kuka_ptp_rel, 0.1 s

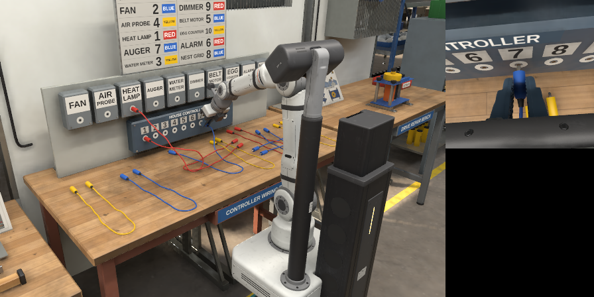R joints 8 2 113 11 27 -16, 600 -60 92, 64 -1 -77, -1 -100 0, 15. Torso joints 213. Base. Camera -616 932 661, 68 -61 -40, -67 -75 1

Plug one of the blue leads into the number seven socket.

PTP_REL {A1 -0.08, A2 0.35, A3 -0.41, A4 -0.15, A5 0.06, A6 0.20}
GRIP(0.0)
